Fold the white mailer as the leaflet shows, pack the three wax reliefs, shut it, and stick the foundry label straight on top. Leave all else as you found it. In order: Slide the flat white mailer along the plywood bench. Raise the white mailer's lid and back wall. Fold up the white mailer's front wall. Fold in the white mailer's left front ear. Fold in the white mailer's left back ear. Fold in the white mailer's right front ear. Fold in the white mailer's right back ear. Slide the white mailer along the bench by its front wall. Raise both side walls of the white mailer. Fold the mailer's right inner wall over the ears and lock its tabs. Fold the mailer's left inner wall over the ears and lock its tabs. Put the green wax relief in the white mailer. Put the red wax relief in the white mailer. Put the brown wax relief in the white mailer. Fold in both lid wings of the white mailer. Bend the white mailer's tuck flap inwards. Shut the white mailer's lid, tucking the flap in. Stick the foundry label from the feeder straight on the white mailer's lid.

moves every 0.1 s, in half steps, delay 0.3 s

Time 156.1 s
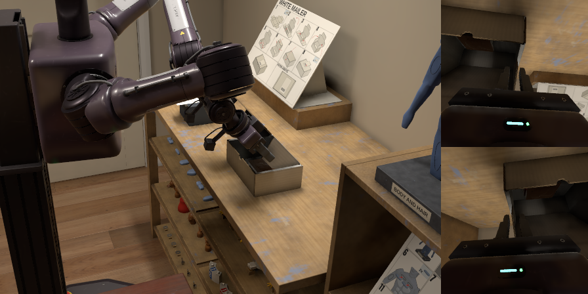C529 R534681568561576523466499594020e502592488 L519681610561576523464501593020e462584652

R477470464509504512500e467484437 L458462511482494502500e437456535
R509484450521508520500e456524385 L470472543467490503500e402498605
R525492447527512526532e449554368 L479478560458486504510e377538639
R529500455527518531500e456552402 L483474560451482506500e362556627
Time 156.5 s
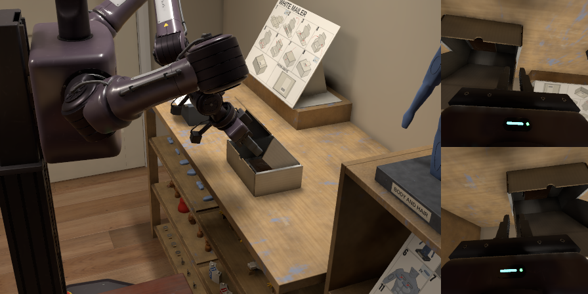C529 R525674563559577524466497594020e499587484 L509674607560577521463503593020e458577649

R527502465526528535517 L485468554446478509500
R523508483522538540500 L491464543442470514500e394590579
R520516503516548544504 L503462533440462519500e432578548
R519522519511554548500 L513462524440458526500e462546523
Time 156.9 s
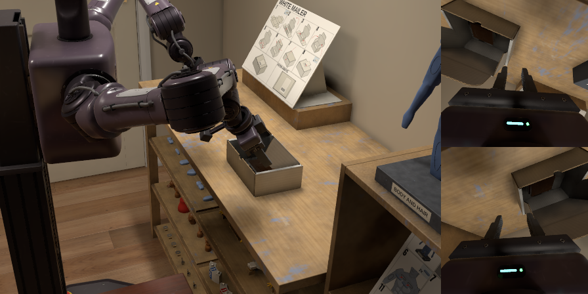C529 R531673553546582533481473594056e489594460 L504668620556583501452532582030e432581674

R516522527508556549503 L518460515439458527500
R514520526508556549500 L518458504438458525500
R512518527509556548504 L514462496439462523500
R512518527509556548500 L511470481437472510500
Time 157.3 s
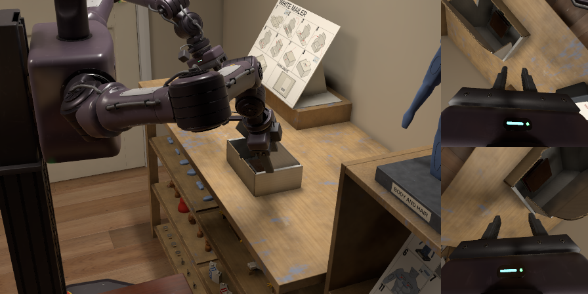C529 R536677554527592529528463589063e492596464 L506660626546586477426552544030e414597686

R512520527509556548503 L508484460439480493504
R512518532511556548500 L500498439438488476500
R513516530509554548500e525528543 L494506420437496461500
R508512520505538534500 L492504438454498467500
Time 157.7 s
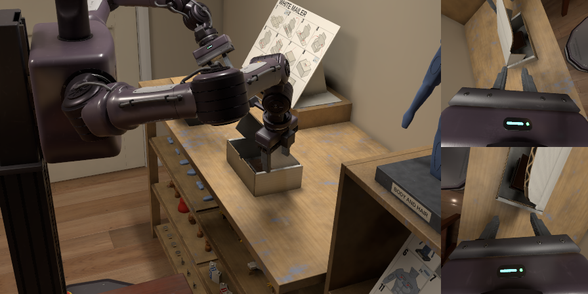C529 R539682560504596528573478564070e500598475 L509653624546573449415552498030e409605689

R504504508504516512500 L494500475480498484500
hold
L497498497501500498500
hold
